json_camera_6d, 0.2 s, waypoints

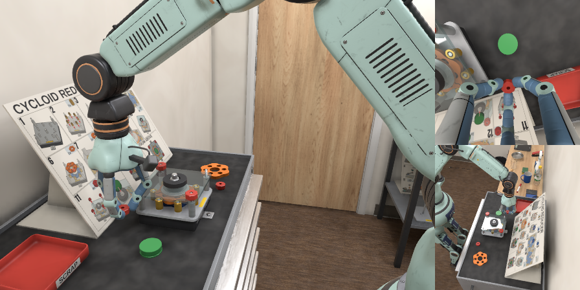R -182 119 641, 1 93 37, -91 17 -39, 18, tips 0 -17 145, 17 8 146, -13 9 144. Base. Camera 1380, 0 -93 -37
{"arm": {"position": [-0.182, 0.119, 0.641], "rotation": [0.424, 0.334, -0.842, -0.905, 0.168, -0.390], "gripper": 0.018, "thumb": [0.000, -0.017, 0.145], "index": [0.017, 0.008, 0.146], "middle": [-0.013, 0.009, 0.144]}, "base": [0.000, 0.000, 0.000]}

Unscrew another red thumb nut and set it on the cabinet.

{"arm": {"position": [-0.185, 0.148, 0.646], "rotation": [0.112, 0.369, -0.923, -0.994, 0.045, -0.103], "gripper": 0.003, "thumb": [0.000, 0.005, 0.133], "index": [-0.011, -0.010, 0.125], "middle": [0.011, -0.004, 0.127]}, "base": [0.000, 0.000, 0.000]}
